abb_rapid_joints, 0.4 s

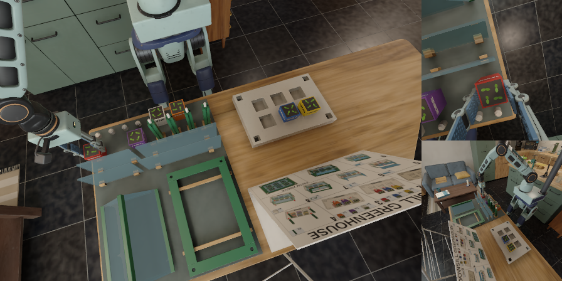R joints 27 47 -23 96 26 41 -63, 412 -360 67, 1 0 -100, 0 -100 0, 50. Torso joints 415. Base. Camera 749 -22 673, -37 7 -93, 30 95 -4
MoveAbsJ [26.8,47.5,-22.8,96.4,26.0,41.1,-62.6], vmax, fine, tool0;
g_MoveTo 49.8;
Set_torso [415.0];
Set_base [0.0,0.0,0.0];

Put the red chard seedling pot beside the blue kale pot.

MoveAbsJ [26.6,46.9,-23.0,96.5,25.8,41.6,-62.4], vmax, fine, tool0;
g_MoveTo 40.0;
Set_base [0.0,-0.1,0.0];
